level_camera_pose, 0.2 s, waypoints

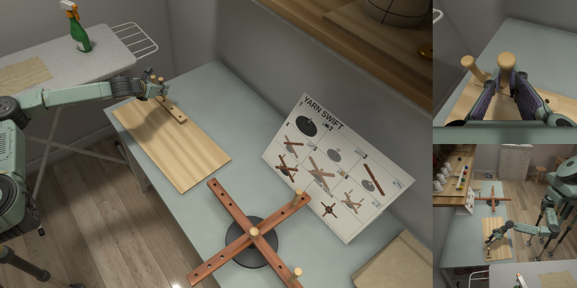R -222 877 954, 42 62 66, 84 0 -53, 15. Base. Camera 983, 0 80 60, 100 0 0
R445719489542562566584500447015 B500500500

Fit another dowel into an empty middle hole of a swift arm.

R449713479548562562579500439000
